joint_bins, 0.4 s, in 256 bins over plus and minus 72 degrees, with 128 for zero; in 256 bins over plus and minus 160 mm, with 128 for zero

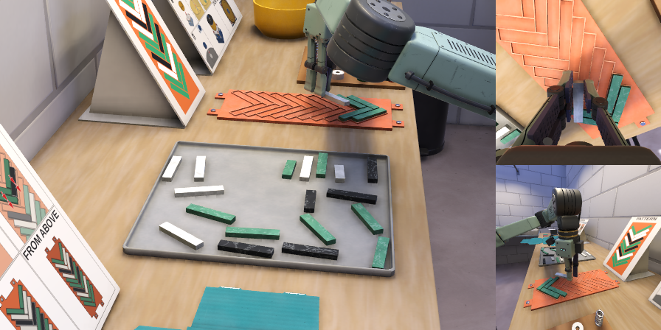R joints -21 111 79 104 73 98 134, 630 -249 56, 9 7 -99, -62 -78 -11, 14. Torso joints 544. Base. Camera 564 1111 586, 13 -88 -46, -99 -15 1

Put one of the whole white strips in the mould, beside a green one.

140 127 132 123 131 127 131 1 128 128 128 128
